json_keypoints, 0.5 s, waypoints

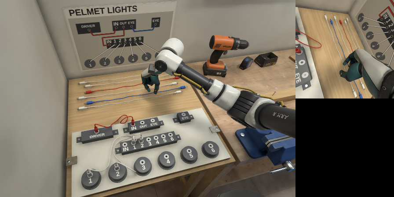R 461 -474 93, -24 10 -97, 95 -17 -25, 9, tips 15 30 124, 15 64 125, 6 44 74, -10 40 66, -21 39 59. Base. Camera 248 58 677, 27 -61 -74, -90 -44 4
{"arm": {"points": [489.9, -485.3, 209.4, 447.5, -471.1, 97.1, 475.4, -476.1, 89.7], "thumb": [15.2, 29.7, 124.1], "index": [15.2, 64.3, 124.8], "middle": [6.2, 43.7, 74.3], "ring": [-10.0, 40.3, 65.6], "little": [-21.3, 38.8, 59.1]}, "base": [0.0, 0.0, 0.000]}

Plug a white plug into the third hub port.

{"arm": {"points": [450.0, -523.0, 177.6, 398.2, -550.9, 72.0, 422.4, -567.0, 68.5], "thumb": [15.3, 29.5, 124.1], "index": [14.5, 63.3, 125.5], "middle": [5.8, 43.0, 73.8], "ring": [-10.0, 40.3, 65.8], "little": [-21.1, 38.9, 59.1]}, "base": [0.2, -0.1, 0.000]}
